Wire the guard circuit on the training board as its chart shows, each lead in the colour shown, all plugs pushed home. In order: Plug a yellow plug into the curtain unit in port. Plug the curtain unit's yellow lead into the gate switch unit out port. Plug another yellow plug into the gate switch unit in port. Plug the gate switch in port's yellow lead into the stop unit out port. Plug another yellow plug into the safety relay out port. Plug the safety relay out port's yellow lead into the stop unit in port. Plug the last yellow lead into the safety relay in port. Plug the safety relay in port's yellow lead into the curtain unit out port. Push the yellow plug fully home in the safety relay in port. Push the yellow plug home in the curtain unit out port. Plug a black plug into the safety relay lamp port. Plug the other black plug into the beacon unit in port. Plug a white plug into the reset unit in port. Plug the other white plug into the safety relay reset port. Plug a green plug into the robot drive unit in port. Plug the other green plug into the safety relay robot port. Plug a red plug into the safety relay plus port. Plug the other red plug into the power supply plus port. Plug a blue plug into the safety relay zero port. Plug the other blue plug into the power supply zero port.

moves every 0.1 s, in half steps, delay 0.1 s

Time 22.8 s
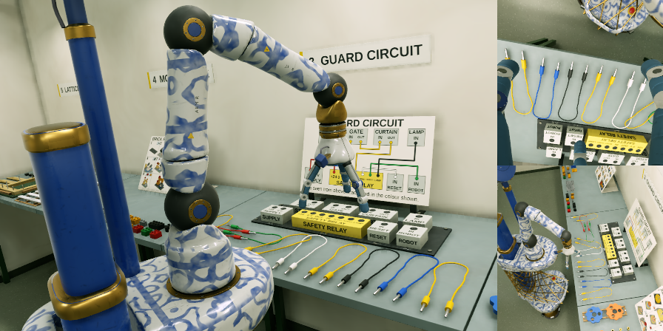C514 R543576475501600500448500585142t500418647i571541647m429541647e474478450

hold
B502502505
B507507518
B514513535
B519519549
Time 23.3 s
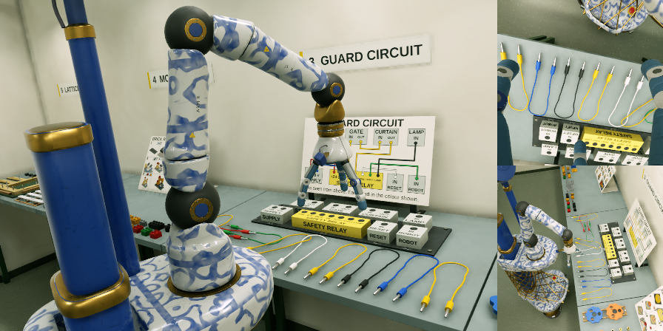C514 R541576484501600500443500582142t500418647i571541647m429541647e474478456

B522523559
B524524564
B524524563
B522522556
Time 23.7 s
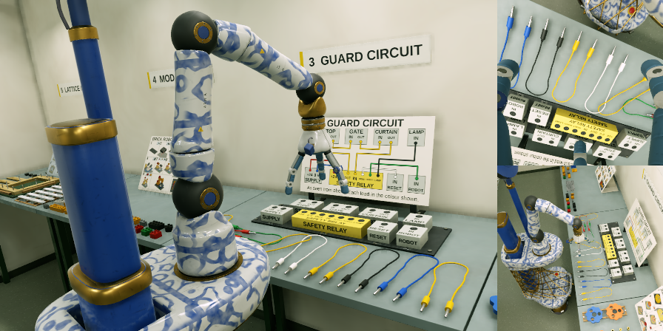C514 R534576515501600500429500570142t500418647i571541647m429541647e473478474

B517517544
B511511529
hold
hold
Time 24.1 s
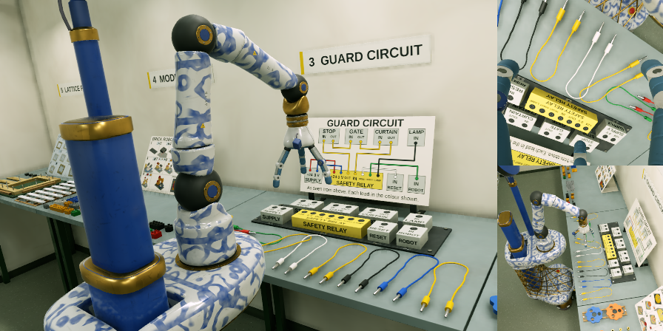C514 R528576529501600500423501563142t500418647i571541647m429541647e471478483

hold
hold
R500502500500502500500
R502514496496514494500t500506500i495497500m505497500
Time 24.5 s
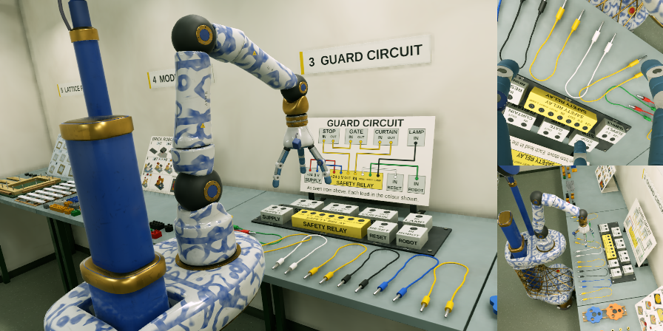C514 R528576529501600500423500564142t500418647i571541647m429541647e471478483

R502528492489526488500t500512500i490494500m510494500
R502534490485532489500t500511500i490494500m510494500
R502534490485532489500t500509499i491495499m509495499
R502534490485532489500t500506500i491495500m509495500
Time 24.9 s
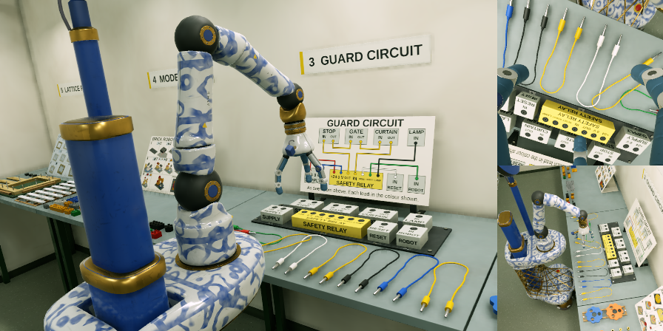C514 R529582527507599492437511577124t500430647i560535647m440535647e472478485

R502534490485532489500t500505500i490495500m510495500
R504534492484532491500t500506500i490494500m510494500
R504534492484532493500t500507500i490494500m510494500
R504534490484534493500t500508500i490494500m510494500
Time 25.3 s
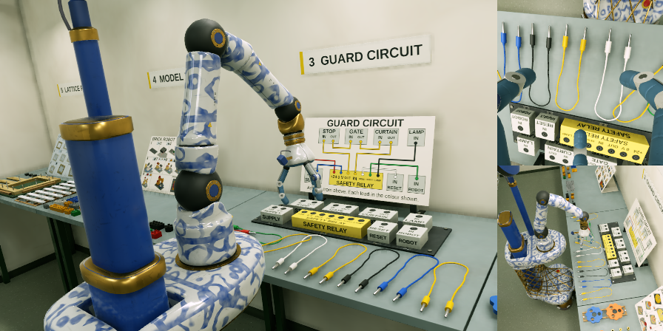C514 R530590525510597478459524588101t500438647i549528647m451528647e477480491

R504534490484534493500t500508500i490494500m510494500
R504534492484532495500t500508500i490494500m510494500
R504536492482532497500t500508500i490494500m510494500
R504536490482532497500t500508500i489494500m511494500
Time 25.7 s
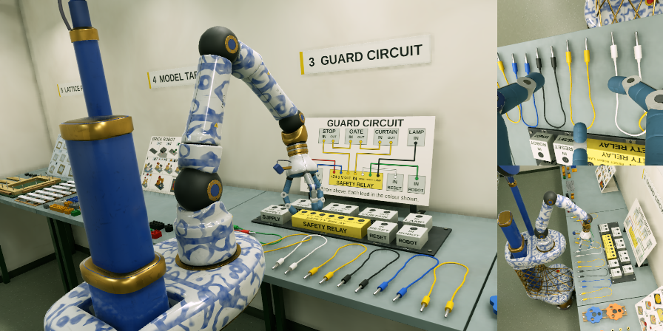C514 R531598522506592462486538591073t500449647i535520647m465520647e485485504

R506534490482532499500t500511500i489494500m511494500
R506534490482532499500t500512500i489494500m511494500
R506536490484532501500t500512500i494496500m506496500
R504534490484532501500t500512500i495497500m505497500
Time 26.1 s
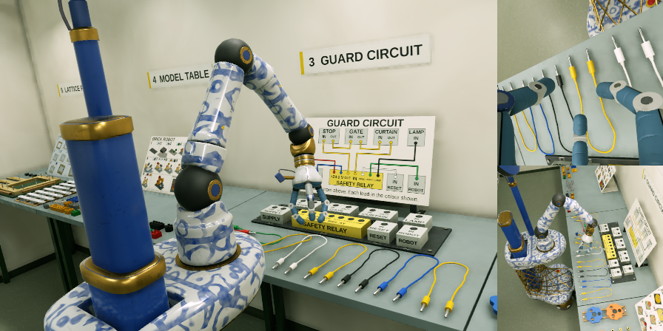C514 R531605520497587451506549587048t500461647i524514647m476514647e490491512

R506534490482532503500t500513500i496498500m504498500
R506536490482532505500t500501499i497498499m503498499
R506536490484534505500t500504498i492496497m508496497
R506534490484534505500t500505500i499500500m501500500
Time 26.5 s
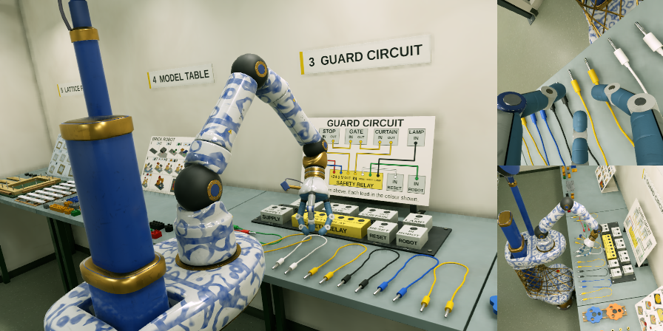C514 R532613517481580443525560576034t500471646i520512646m480511646e499501521

R506534490484532507500t500504500i498499499m502499499
R505536488484532509500t500505499i495497498m505497498
R505536488486532509500t500501501i502501501m498501501
R507536488486532509500t500501501
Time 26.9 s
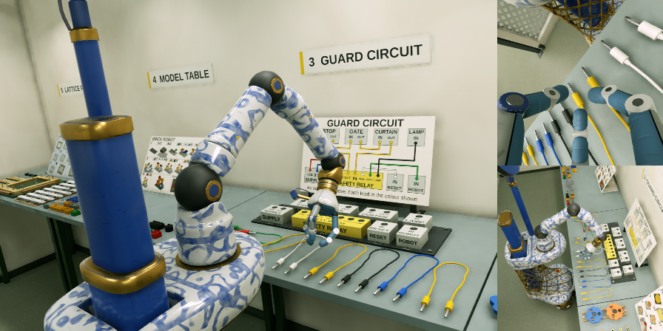C514 R533620515462571440538571560023t500477645i515509645m485509645e509513527

R505534488488530511500
R504520492494520506500
R502506498
hold
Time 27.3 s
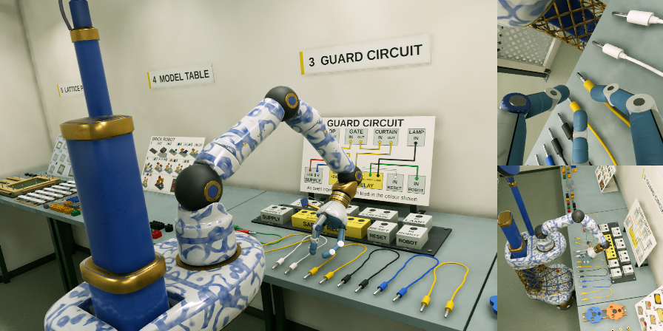C514 R533626513448564444544577547029t500477647i519511647m481511647e518524527

R500500500500500500500
hold
R498502498
R490518490500498500500
R479534481500496500500
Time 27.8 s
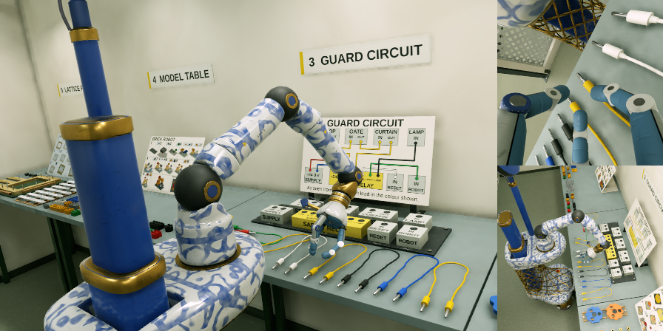C514 R533626513448564444544577547029t500477647i519511647m481511647e518524527

R481538483500496500500
R489534488
R496526494500498500500
R498518498
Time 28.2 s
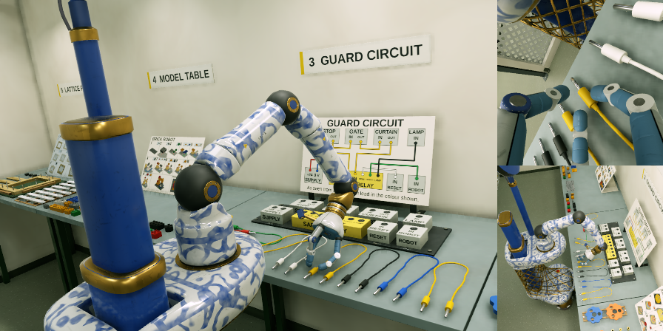C514 R530634510449564443543577548029t500477647i519511647m481511647e519527528

hold
R500504500
hold
hold
R500504500i501503501m499503501
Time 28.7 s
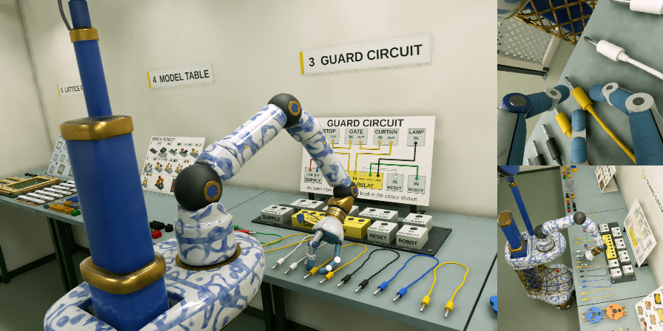C514 R530636510449564442542577548028t500477647i519509646m481509646e519529529

R500506500m499504501
R498506498i501504501m499505501
R498506498i501506501m499506501
Rm499507501
Ri502507502m499508502
Rt500503500i498504502m502505502
Rt500505500i496501501m504502501
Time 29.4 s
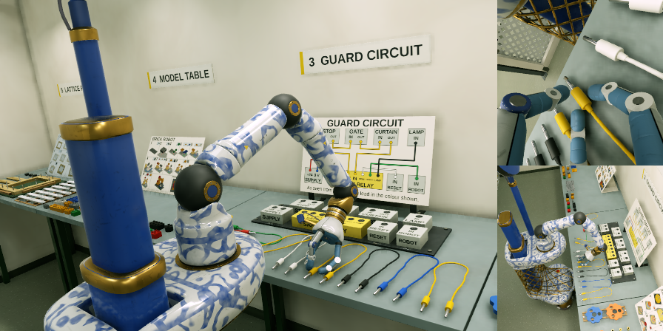C514 R530636510449564443542577548026t500478647i519508646m481508646e519529529

Rt500505500m504501501
Rt500505500i495500501m505501501
Rt500505500i495500501m504501501
Rt500505500i495500501m505501501
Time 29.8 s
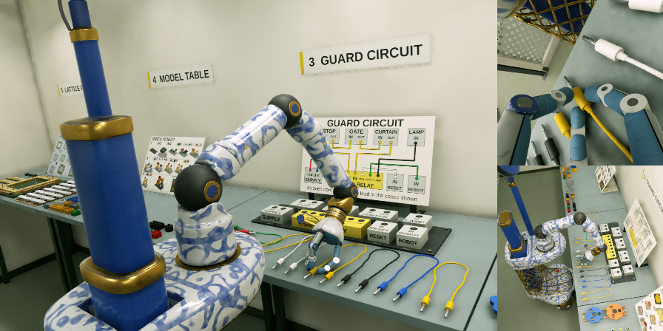C514 R530637510449564442542577548015t500485647i514505647m486505646e520530529

Rt500505500i494500500m505500500
Rt500505500i499502500m501503500
Rt500505500i499503499
Rt500502499i494500498m505500498
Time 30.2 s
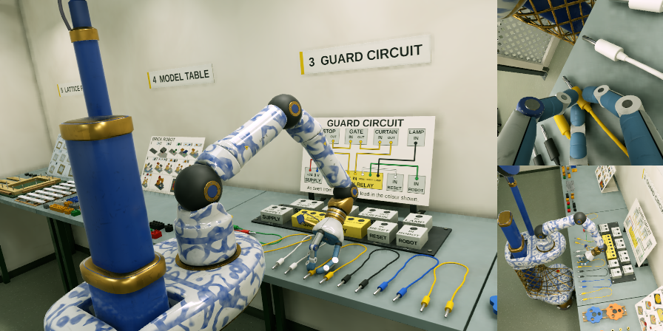C514 R530637509449564442542577548010t500490647i513505647m486505647e520530529

Rt500504497i489497496m510497496
Rt500507495i485494493m514495494
Rt500508496
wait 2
Rt500497499i491497496m508498496
hold
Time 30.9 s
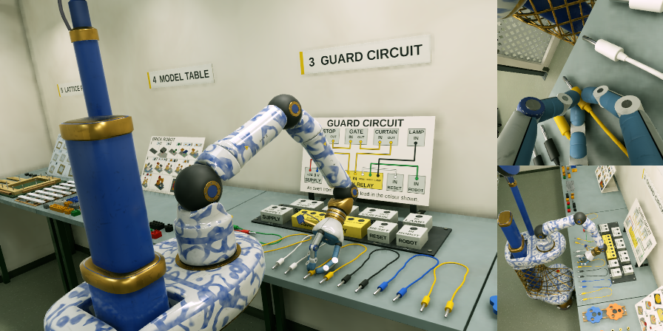C514 R530637509449564442542577548007t500491646i512504647m487504646e520530529

Rt500497499
Rt500496500
Rt500495500i491499496
Rt500496501i493500498m506499498
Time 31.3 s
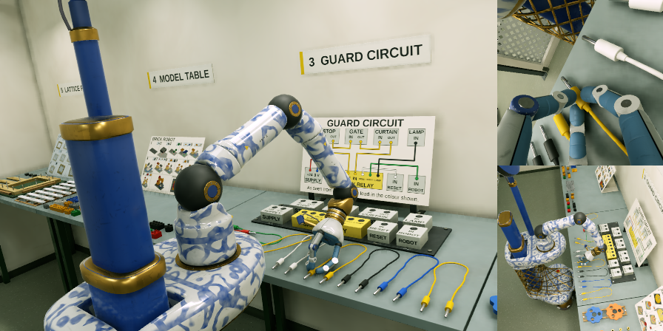C514 R530637509449564442542577548011t500486645i512502647m487503646e520530529

hold
hold
hold
R502486504502500498500
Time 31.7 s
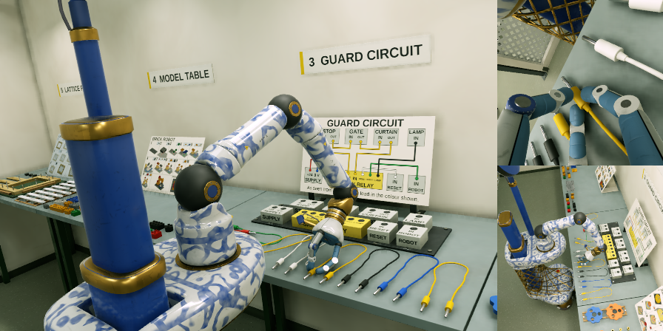C514 R530637509449564442542577548013t500483646i512503647m487503647e520530529

R506472508506502496500
R513462515510502492500
R521456523515504485500
R530450535519506481500
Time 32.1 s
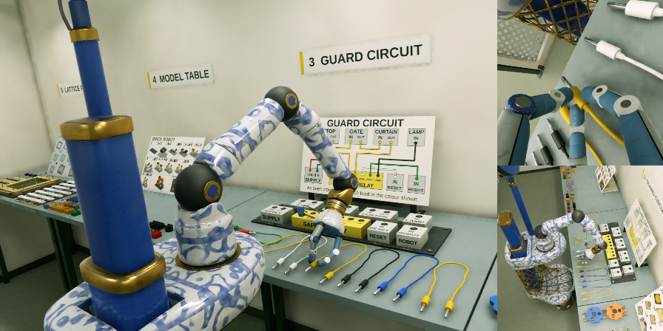C514 R532631512452570447547572552013t500483646i512503647m487503647e518524527

R538450544523506479500
R545454554525506477500
R551458560525506475500
R553460562525506475500
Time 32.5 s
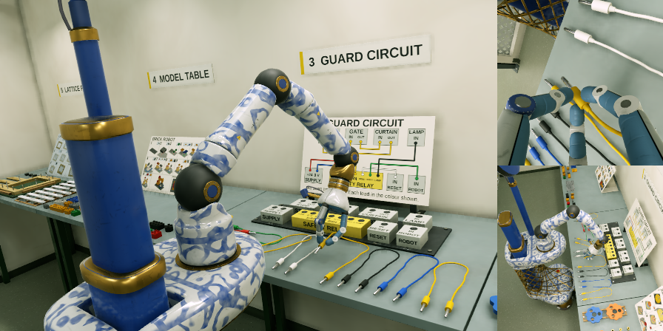C514 R542620525465587465562550561013t500483646i512503647m487503647e512510521

R553462564527506475500
R553462566527506473500
R553464564525506473500
R553466564525506473500
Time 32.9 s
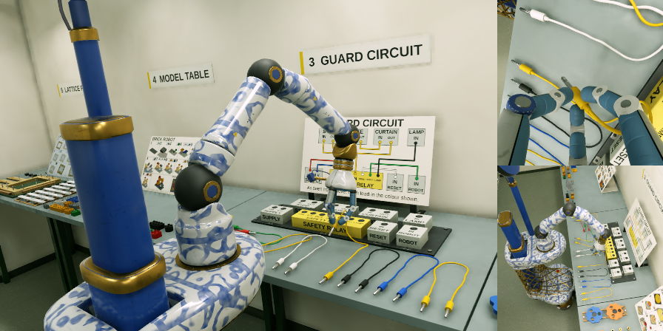C514 R553613537480596481571528565013t500483646i512503647m487503647e509505518

R555470565525506473500
R555478567525504471500
R557484567525502471500
R557492567525502471500
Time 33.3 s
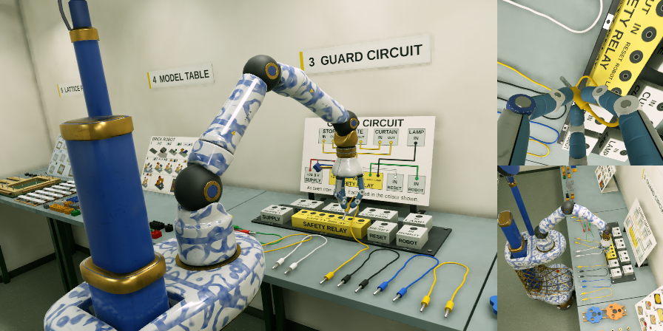C514 R567606554502600502576497565013t500483646i512503647m487503647e507502517

R557498569525502471500
R558504571525500471500
R557506569525498471500
R555508567525500471500
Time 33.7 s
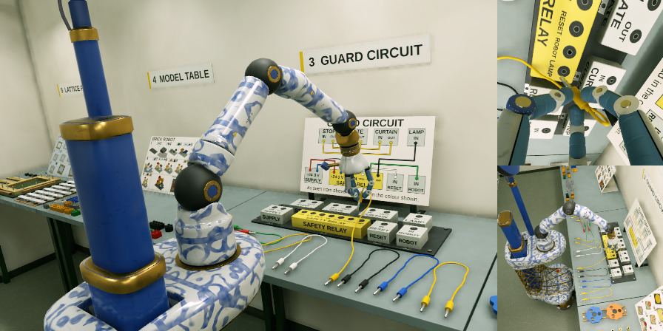C514 R581606570523596519573470562013t500483646i512503647m487503647e508506519

R553512562525500471500
R543522552523500473500
R534528540519500477500
R519520521511500485500
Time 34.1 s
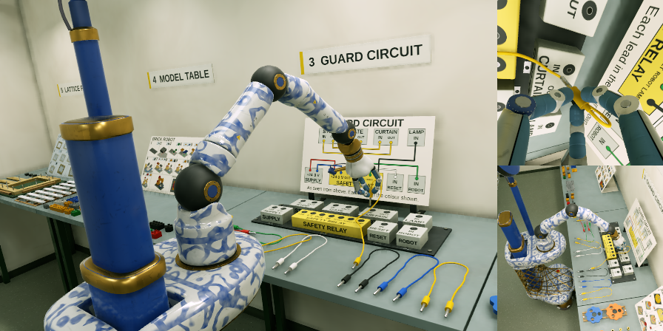C514 R590609582538587532566450556013t500483646i512503647m487503647e511510521

hold
hold
R498502500
hold
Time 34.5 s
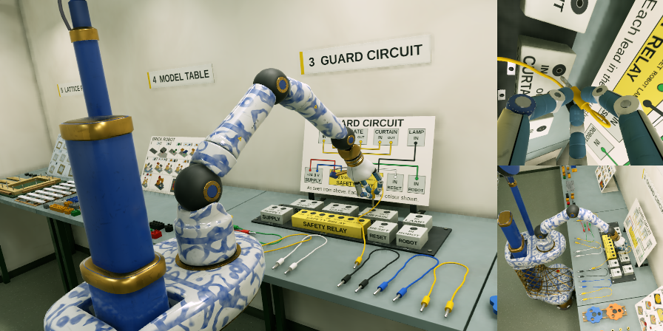C514 R592611584542584535564446554013t500483646i512503647m487503647e512511522

R498506502
R496512502
R496516502
R498514502
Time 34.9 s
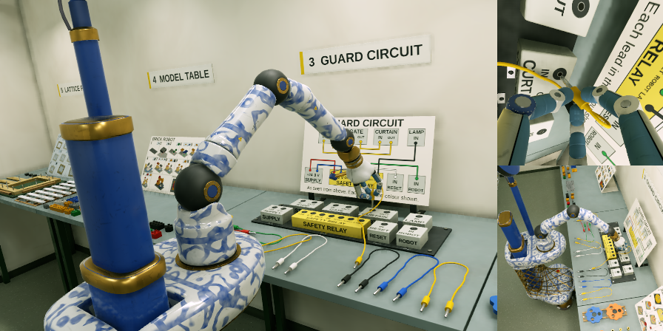C514 R591613584542584535564446554013t500483646i512503647m487503647e512513523

R500510500
R500508500
R498510496
R494512494
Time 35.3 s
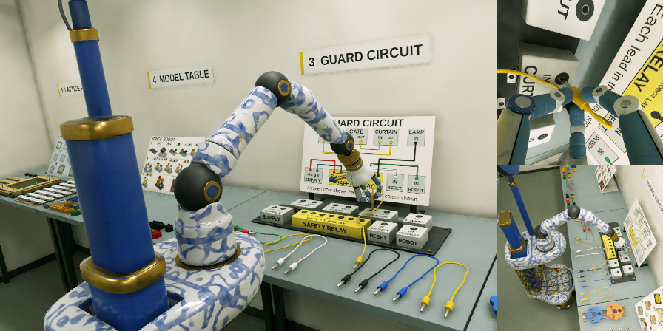C514 R591615584542584535564446554013t500483646i512503647m487503647e513514523

hold
R498502498
hold
hold
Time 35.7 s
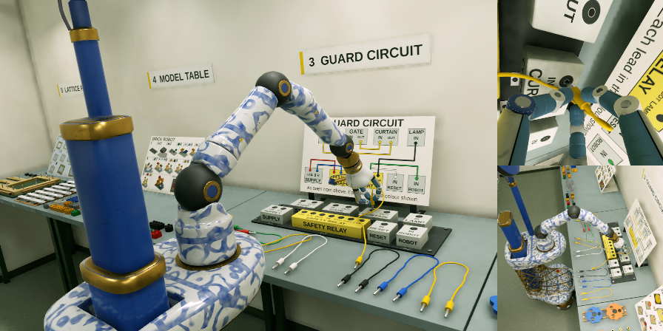C514 R590616583542584535564445554013t500483646i512503647m487503647e513513523

hold
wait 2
R498500502
hold
hold
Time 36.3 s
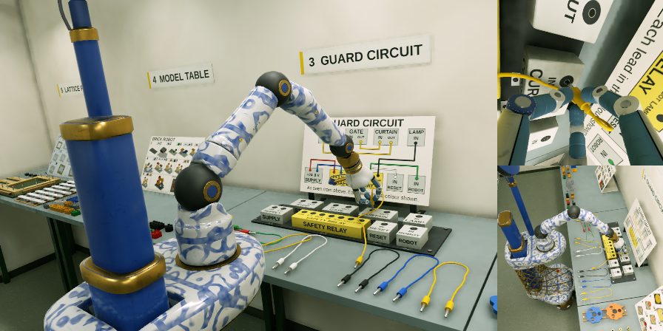C514 R590616583542584535564445554013t500483646i512503647m486503647e513513523

hold
R500502500i495499498m505499498
Ri499500500m501500500
Rt500499500i501500500m499500500
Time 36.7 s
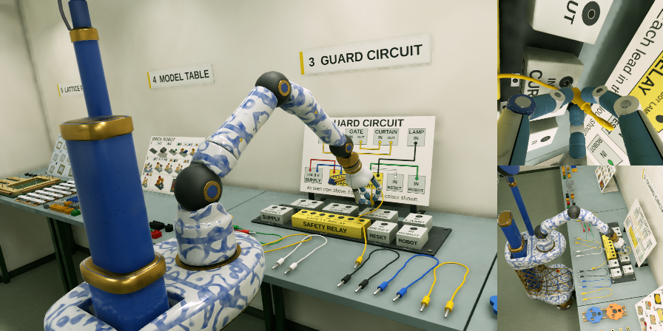C514 R590616584542584535564445554013t500483646i512503647m486503647e513514523

Rt500498500i501501500m499501500
Rt500497500i502501500m499502500
Rt500497500i503502500m498502500
Rt500499500m498502500
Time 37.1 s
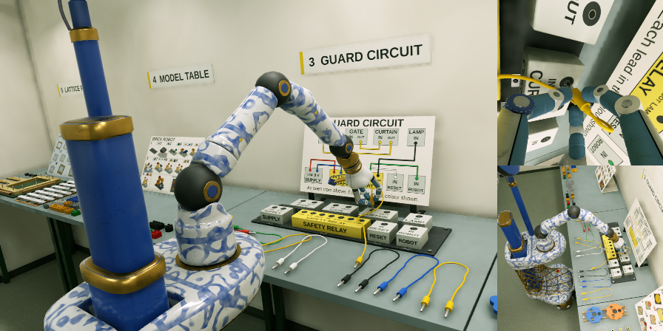C514 R590616584542584535564446554017t500481646i513504647m484503647e513514523

Rt500501500i502502500m498503500
Rt500502500i502502500
Ri503504499m500503500
Ri501503500m500503500
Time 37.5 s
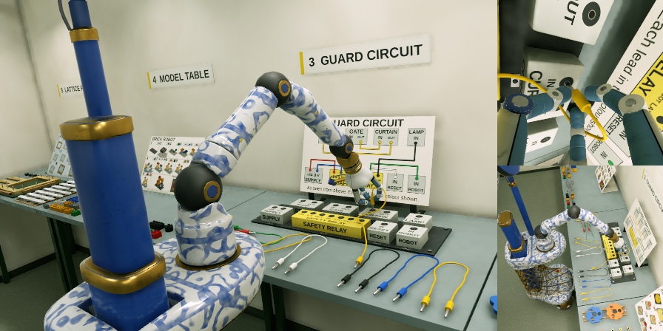C514 R590616584542584535564446554021t500480646i516506647m482506647e513514523

R500498500m501502500
R500496500498500502500i500501500
R502490502491500512500m501501500
R504484504481500523500
